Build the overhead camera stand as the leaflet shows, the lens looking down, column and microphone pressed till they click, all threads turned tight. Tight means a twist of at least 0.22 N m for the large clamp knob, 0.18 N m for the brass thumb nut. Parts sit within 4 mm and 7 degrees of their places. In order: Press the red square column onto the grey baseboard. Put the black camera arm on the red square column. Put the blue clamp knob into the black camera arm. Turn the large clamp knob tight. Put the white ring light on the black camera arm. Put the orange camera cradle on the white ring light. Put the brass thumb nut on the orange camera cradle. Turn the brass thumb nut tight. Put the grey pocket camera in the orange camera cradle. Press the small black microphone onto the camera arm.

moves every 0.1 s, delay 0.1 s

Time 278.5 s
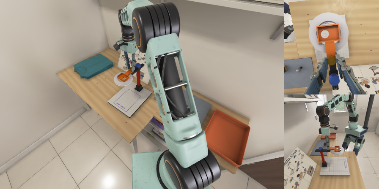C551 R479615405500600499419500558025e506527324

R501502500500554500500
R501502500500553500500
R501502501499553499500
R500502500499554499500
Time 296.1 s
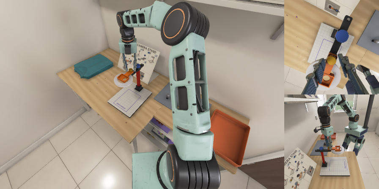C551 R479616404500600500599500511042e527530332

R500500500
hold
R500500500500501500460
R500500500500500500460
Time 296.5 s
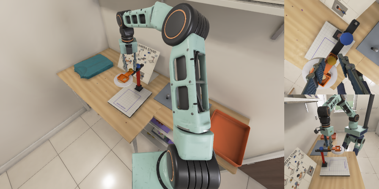C551 R479617404500600500598500521042e527531332

R500500500500500500461
hold
hold
hold
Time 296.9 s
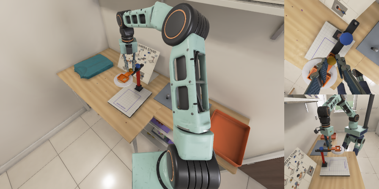C551 R479617404500600500598500521026e527531332

R500500500500504500500
R500501500500523500500
R500501500500543500500
R500502500500552499500
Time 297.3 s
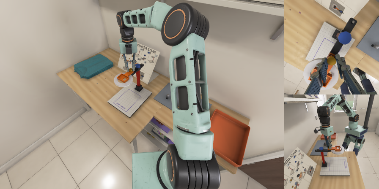C551 R479617404500600500600500506025e526530332

R500503500500554499500
R500503500500555499500
R499504500500555500500
R499505500499554500500
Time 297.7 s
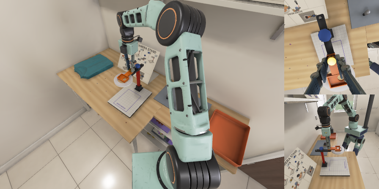C551 R479617404500600500573500432025e522528330

R499505500499554499500
R499505500499554499500
R499505500499554499500
R500505500499555500500
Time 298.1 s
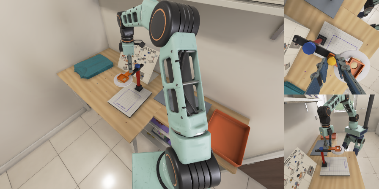C551 R479617404501600500501500400025e517527328

R500505500499554500500
R500505500499555499500
R500505500499554499500
R501505500499554500500
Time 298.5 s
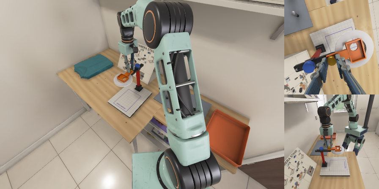C551 R478617404501600500426501432025e512526326

R501505500499555500500
R501505501499554500500
R500505501499555500500
R501505501500555500500
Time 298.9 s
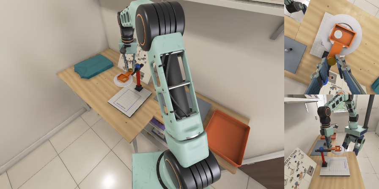C551 R478617404500600500400500507025e508526324

R501505501500555499500
R501505501499554499500
R501505501499554499500
R499505498500554499500
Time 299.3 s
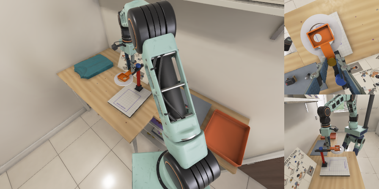C551 R479617405500600500437500578025e504527323

R499505498500554500500
R500505498499555500500
R500505497498556500500
R500505496498556500500
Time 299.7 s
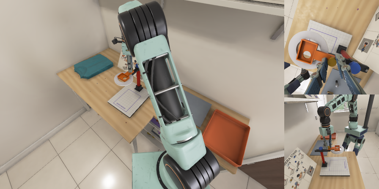C551 R479617405500600501513499599027e499528321

R499504496499551500500
R498504497500532499500
R499503498499513500500
hold
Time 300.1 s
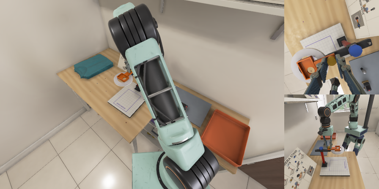C551 R479617404500600501573499569026e495529320

hold
R499501498
R499499499499500500516
R499499497
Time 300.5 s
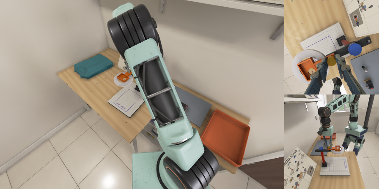C551 R479617405501600501575499567026e495529319

hold
hold
R500500501500496500500
R500500500500480500500
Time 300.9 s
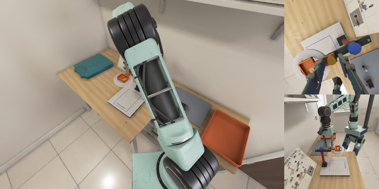C551 R479617404501600500575499567042e495529319

R500499500500464500500
R501499501500456500500
R500499501500454500500
R500500500500454500500
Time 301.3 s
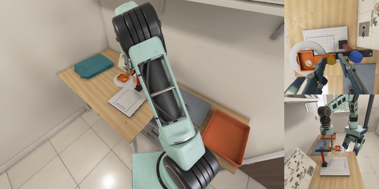C551 R479617404501600500537500593042e497528320

R500500500500454501500
R500500500499454501500
R501500500500454500500
R500500500500454500500
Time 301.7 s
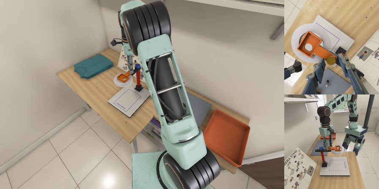C551 R479617404500600500469500595042e502527322

R500500500500454500500
R501500501500454500500
R500500500500457500500
R500500500500473500500
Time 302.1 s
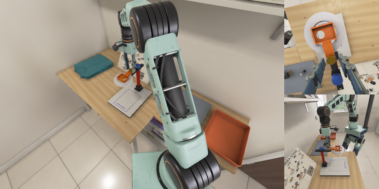C551 R479617404500600500415500553042e506527323

R500500500
hold
hold
R499500499500500500500
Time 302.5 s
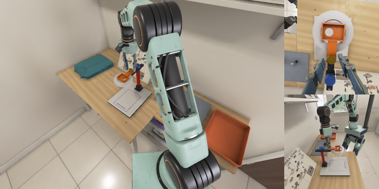C551 R479616404500600500405501531042e507527324

R499501498500500500460
R499501498500500500460
R500500500500500500460
R500499501500500500466
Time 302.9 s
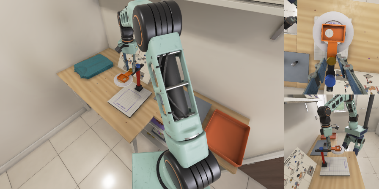C551 R479617404501600500405501531028e507526323

hold
R498500499
R499500499500503500500
R500500500500519501500
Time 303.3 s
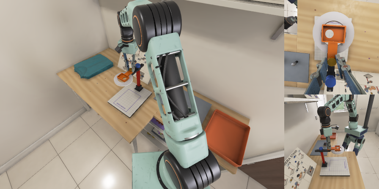C551 R479617404501600500405501532026e507526324

R501501500500537501500
R501502500500545500500
R501503500500547499500
R501503500499548499500
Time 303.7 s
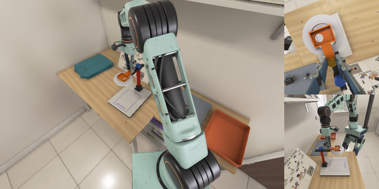C551 R478617404500600500434499575026e505526323

R503504499499547500500
R502504500500546500500
R502504499499547499500
R501504499499547499500
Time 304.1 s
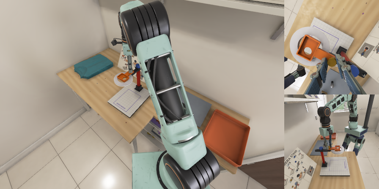C551 R478617404499600500499500600026e501527321

R501503500499546499500
R501503499499547499500
R500503498499544500500
R500503497500528500500
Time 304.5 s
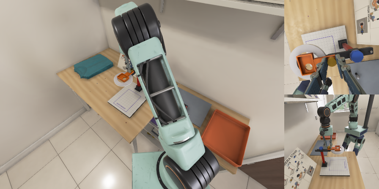C551 R479617404500600501562499578026e497528320

R499503498499511500500
hold
hold
R500500499
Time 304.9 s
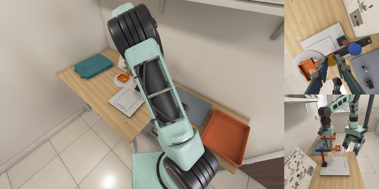C551 R479618404501600501575499567026e495528319

R500498499499500500516
R498500497499499500500
hold
hold
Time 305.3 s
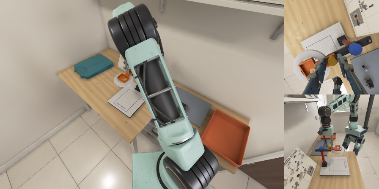C551 R479617404501600500575499567041e495528320

R500500500500497500500
R500500500500481500500
R500499500500463500500
R500499500500455501500
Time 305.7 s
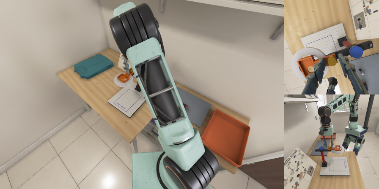C551 R479617404501600500560500580042e496528320

R500499500500454501500
R501500500500454500500
R500500500500454500500
R500500500500454500500
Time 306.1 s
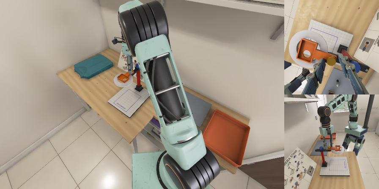C551 R479617404500600500495500600042e500527321

R500500500500454500500
R500500500500454500500
R500500500500454500500
R500500500500454500500
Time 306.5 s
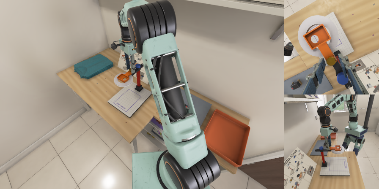C551 R479617404500600500432500573042e504526322

R500500500500457500500
R500500500500474500500
R500500500500491500500
hold
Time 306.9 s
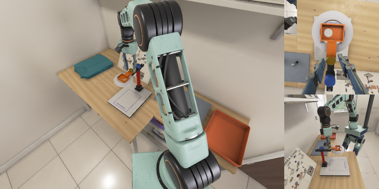C551 R479617404501600500405501531042e507526323

hold
R501500500
R501500499500500500460
R501500499500500500460
R500500499500500500460
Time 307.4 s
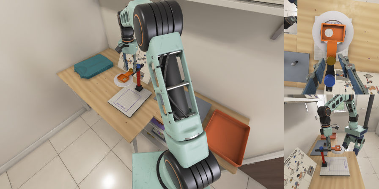C551 R479617404501600500405501531041e507526323

R500500500
hold
hold
R500500500500503500500
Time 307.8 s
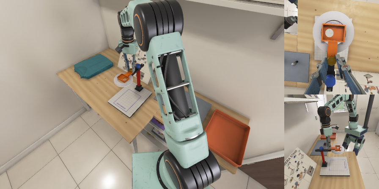C551 R479617403501600500405501531026e507526323

R500500500500520500500
R500501500500538500500
R499502500500545500500e488503497
R499503500500547500500
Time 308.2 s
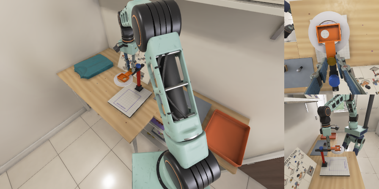C551 R479617404501600500417501556026e506526323

R500504500500547500500
R501504500500547500500
R500505500499547500500
R500505500499547500500
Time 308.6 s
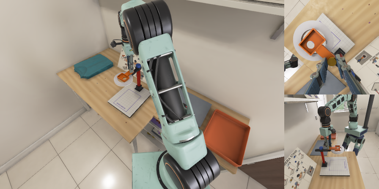C551 R479617404500600500473500596027e501526321

R501504500499547499500
R501504500499547499500
R501504499499547500500
R500504499499543500500
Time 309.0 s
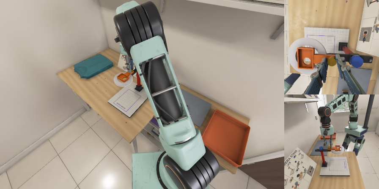C551 R479617404500600501541499591026e497527320

R501504499498529500500
R500504499499511500500
R500504499
hold
